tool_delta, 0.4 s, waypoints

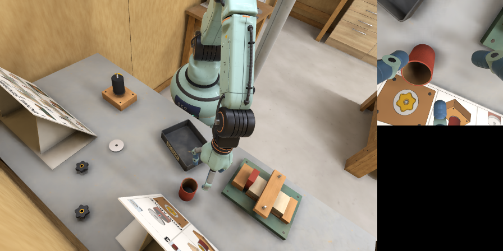R 160 627 316, -4 100 -3, 74 0 -67, 82, tips 0 -49 147, 42 25 147, -43 25 147. Base. Camera 1609, 12 77 62, 99 -16 0

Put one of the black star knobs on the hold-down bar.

R404379516498496504501t500500500i501501500m500500500 B500500500
